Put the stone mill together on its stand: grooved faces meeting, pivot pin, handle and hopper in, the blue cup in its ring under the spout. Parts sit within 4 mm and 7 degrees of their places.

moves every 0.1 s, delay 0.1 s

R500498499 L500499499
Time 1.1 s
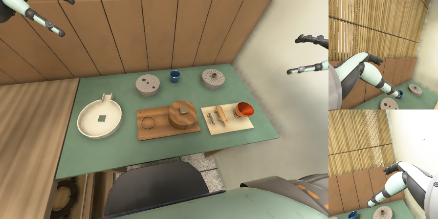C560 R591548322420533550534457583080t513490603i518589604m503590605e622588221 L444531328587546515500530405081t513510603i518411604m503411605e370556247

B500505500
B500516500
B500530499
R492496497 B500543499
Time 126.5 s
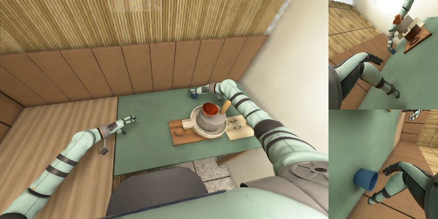C554 R554639391486564576402500482077t513494605i518585605m504585605e594595294 L455639323544582537438558447081t513510603i518411604m503411605e394612229

R501514499
R500512499
R500508499
R499503499
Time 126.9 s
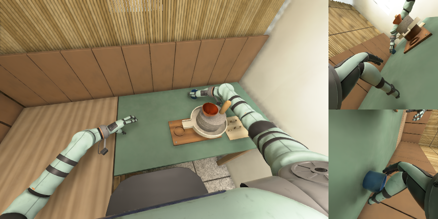C554 R554646391486564576402500482077t513494605i518585605m504585605e590598294 L455640323544582537438558447081t513510603i518411604m503411605e394612229

R500500498499500500500
hold
hold
Rt500503500i500496500m500497500
Rt500505500i500494500m500495500
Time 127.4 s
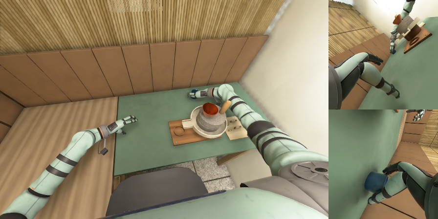C554 R554647391486565575402500482077t513494605i518585605m504585605e589598295 L455640323544582537438558447081t513510603i518411604m503411605e394612229

Ri500494500m500495500
Rt500504500i500494500m500495500
Rt500504500i500494500m500495500
Rt500504500i500494500m500495500
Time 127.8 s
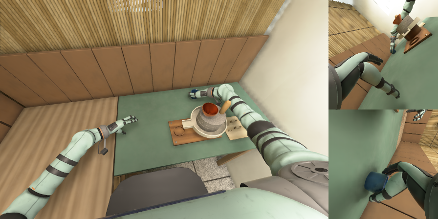C554 R554647391486565575402500482065t513500605i518577605m504578605e590598295 L455640323544582537438558447081t513510603i518411604m503411605e394612229

Rt500504500i500494500m500495500
Rt500504500i500494500m500495500
Rt500504500i500495500m500495500
Rt500504500i500495500m500495500
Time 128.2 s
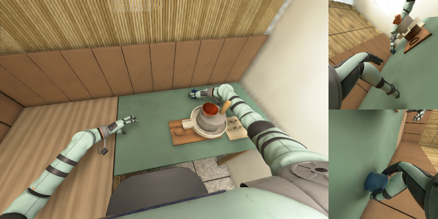C554 R554647391486565575402500482055t513504605i518570605m504573605e590598295 L455640323544582537438558447081t513510603i518411604m503411605e394612229

Rt500499500i499500500m500495500
Rm500495500
Rt500504500i500498500m499500500
Rt500511500i500494500m500499500
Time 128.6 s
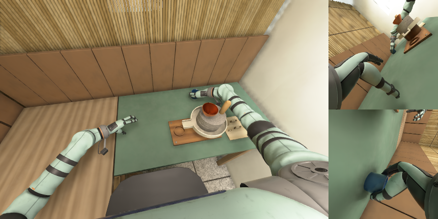C554 R554647391486565575402500482052t513503605i517569605m504568605e590598295 L455640323544582537438558447081t513510603i518411604m503411605e394612229

Rt500517499i500491499m500498499
Ri500491499m500496499
Ri500490499m500495499
R499495499m500494499
R499491499
R500486499
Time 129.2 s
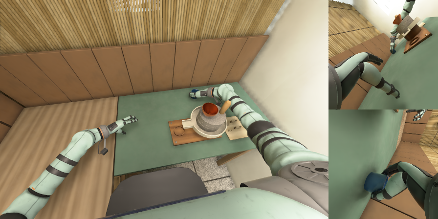C554 R554646391486565575402500482049t513507605i518568605m503569605e590598295 L455640323544582537438558447081t513510603i518411604m503411605e394612229

R500483499
R500485499
R500489499
R500493499
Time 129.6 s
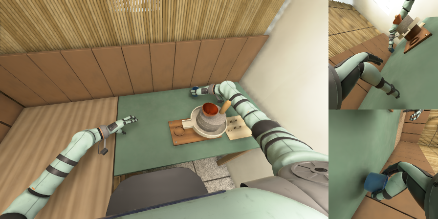C554 R554641391486565575402500482049t513507605i518568605m503569605e593596294 L455639323544582537438558447081t513510603i518411604m503411605e394612229

hold
hold
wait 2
R499490497501501500500
R497481494501503500500
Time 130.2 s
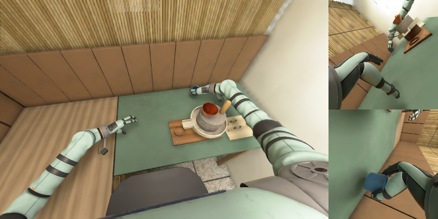C554 R554639391486565575402500482049t513507605i518568605m503569605e593596294 L455639323544582537438558447081t513510603i518411604m503411605e394612229

R494469490500505500500
R493458487500506500500t501515499e528480493
R491452485500507501500
R490449484500507501500
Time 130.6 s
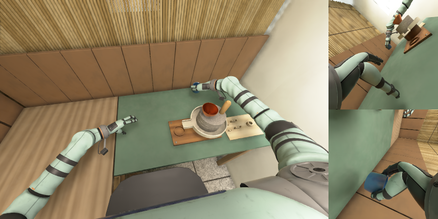C554 R552627388492564576401501489049t513507605i518568605m503569605e603590290 L455639323544582537438558447081t513510603i518411604m503411605e394612229

R490448484500507501500
R490449484500508501500
R489453483500509500500
R487460480499510500500e505487500
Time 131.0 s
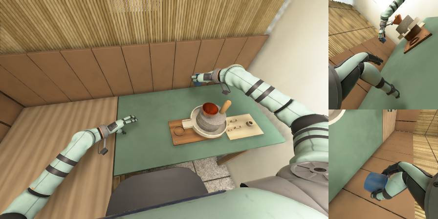C554 R548605381501564577400500502049t513506605i518568605m503569605e613577289 L455639323544582537438558447081t513510603i518411604m503411605e394612229

R485475475499512500500
R482490471500514500500
R481502469500517501500
R480509467500518501500
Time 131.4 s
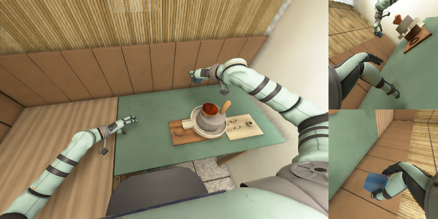C554 R542594370516565575402500520049t513506605i518568605m503569605e613576289 L455640323544582537438558447081t513510603i518411604m503411605e394612229

R479514467500518501500
R479516467499518501500
R479517466499518500500
R479517466499518500500
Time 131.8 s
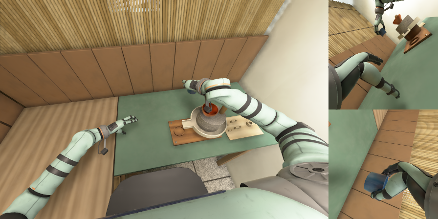C554 R534600356534565568411499546049t513506605i518568605m503569605e604591289 L455640323544582537438558447081t513510603i518411604m503411605e394612229

R479517466499518500500
R479518466499518499500
R479518467500518499500
R479518467499518499500
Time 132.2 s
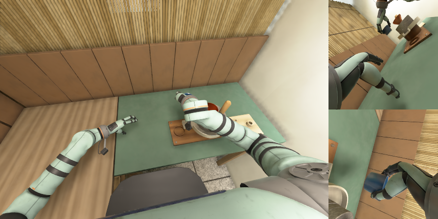C554 R526608341551566555428498569049t513506605i518568605m503569605e584609285 L455640323544582537438558447081t513510603i518411604m503411605e394612229

R480519467499518500500
R481521468499517500500
R485526474499513499500
R490533482500509499500
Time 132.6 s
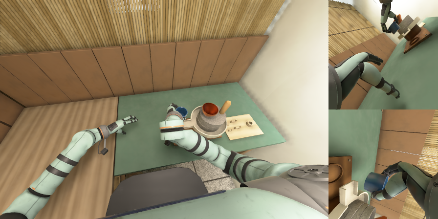C554 R518617327564566539449499586049t513506605i518568605m503569605e563622272 L455640324544582537438558447081t513510603i518411604m503411605e394612229

R495537491500505500500
R499537496e511501499
R501531498e513499503
R502523500
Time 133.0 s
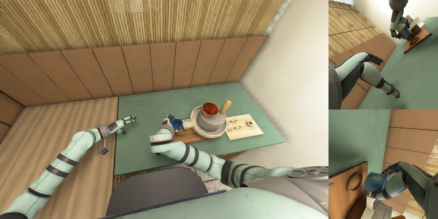C554 R515633322568566533458499591049t513506605i518568605m503569605e563624267 L455640324544582537438558447081t513510603i518411604m503411605e394612229

R501515499
R501508499
R500503499
hold
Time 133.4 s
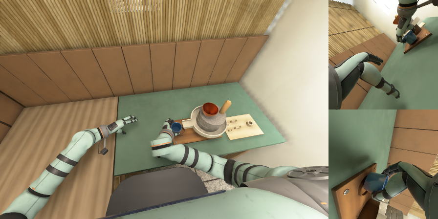C554 R515641322568566533457499590049t513506605i518568605m503569605e565623267 L455640324544582537438558447081t513510603i518411604m503411605e394612229

hold
R501498499
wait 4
R501499499
R502499499
hold
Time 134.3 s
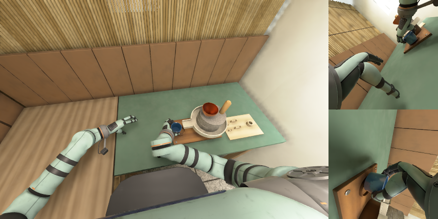C554 R515641322568566533457499590049t513506605i518568605m503569605e566623267 L455640324544582537438558447081t513510603i518411604m503411605e394612229

hold
hold
R503499501499500500500
R506499502
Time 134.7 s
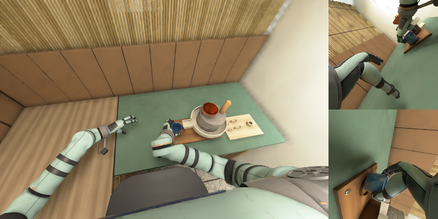C554 R515641322568566533457499590049t513506605i518568605m503569605e566623267 L455640324544582537438558447081t513510603i518411604m503411605e394612229

R509499502499500500500
R512498502i498490499m501495499
R510498501
R507500500
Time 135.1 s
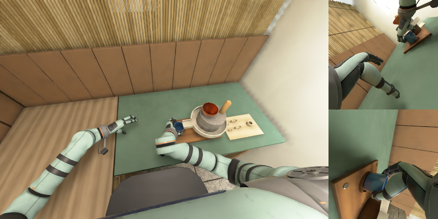C554 R519641323568566532457501590049t513506605i517568605m504569605e569623267 L455640324544582537438558447081t513510603i518411604m503411605e394612229

R504502500
R501504499
R500505499
R500504499
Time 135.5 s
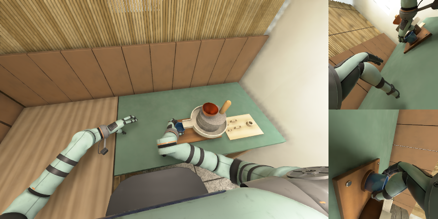C554 R520643323568566532457501590049t513506605i516568605m504568605e571622267 L455640324544582537438558447081t513510603i518411604m503411605e394612229

hold
R501500499
hold
hold
R501499500
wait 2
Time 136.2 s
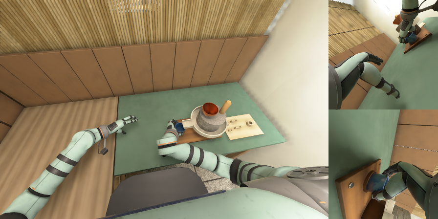C554 R520644323568566532457501590050t513506604i516568605m504569605e571622267 L455640324544582537438558447081t513510603i518411604m503411605e394612229

Rt500511499i500493499m500497499
Rt500504500i500498500m500499500
Rt500499500i500501500m500501500
Rt500499500i500501500m500501500
Rt500498500i500502500m500502500
Rt500498500i500502500m500503500
Rt500495500i500508500m500507500
Rt500492500i501511500m500511500
Rt500494500
Rt500497500
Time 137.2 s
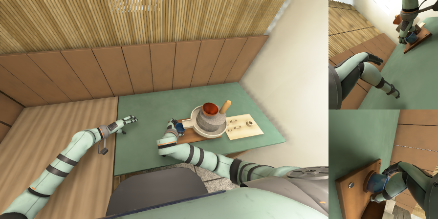C554 R520644323568566532457501590064t513500605i516577605m504576605e571622267 L455640324544582537438558447081t513510603i518411604m503411605e394612229

hold
Ri501501500
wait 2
R500498499
R498495498
R496492497
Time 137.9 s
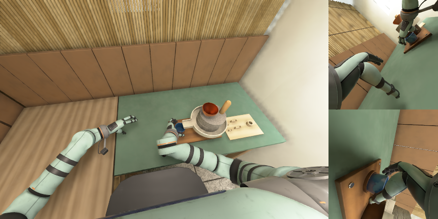C554 R520644323568566532457501590072t513496605i518582605m504582605e571622267 L455640324544582537438558447081t513510603i518411604m503411605e394612229

R492487495e491502501
R489482494e486502500
R487479493e481503497
R485477493t500497500i500503500m500503500e478503496
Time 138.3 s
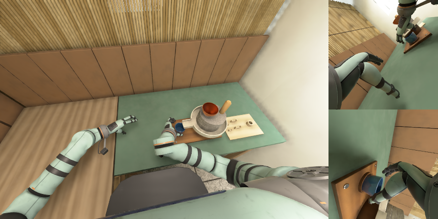C554 R517639321568567532457501590072t513497605i518582605m504582605e566623266 L455639323544582537438558447081t513510603i518411604m503411605e394612229

R484474493t500493499i500506499m500508500e475502497
R483472494i500507499e472501498
R483471495e470499499
R483472495
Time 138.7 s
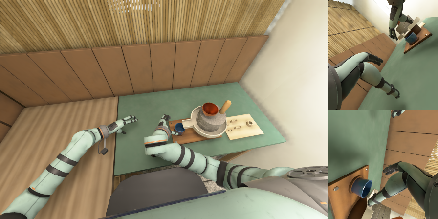C554 R509628319568567532457501590080t512491604i518587605m504588605e555624265 L455639324544582537438558447081t513510603i518411604m503411605e394612229

R487478496
R493486497
R498493498
hold
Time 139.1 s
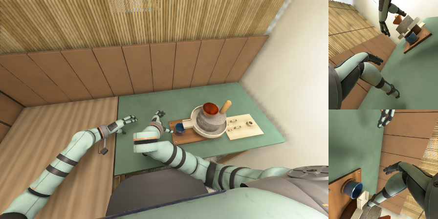C554 R503619317568566532457501590080t512490603i518590604m504589605e545623264 L455640324544582537438558447081t513510603i518411604m503411605e395612229

hold
hold
hold
hold
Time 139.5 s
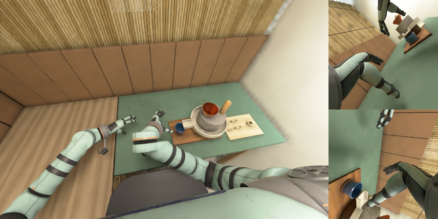C554 R503618317568566532457501590080t512490603i518590604m504589605e545623264 L455639324544582537438558447081t513510603i518411604m503411605e394612229

hold
hold
hold
hold
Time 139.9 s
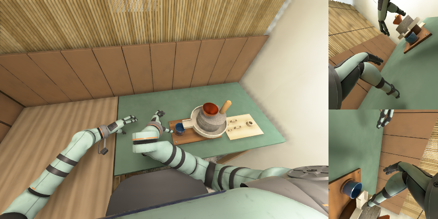C554 R503618317568566532457501590080t512490603i518590604m504589605e545623264 L455639324544582537438558447081t513510603i518411604m503411605e394612229

hold
hold
hold
hold
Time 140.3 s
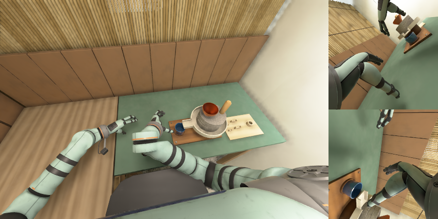C554 R503618317568566532457501590080t512490603i518590604m504589605e545623264 L455639324544582537438558447081t513510603i518411604m503411605e394612229

done
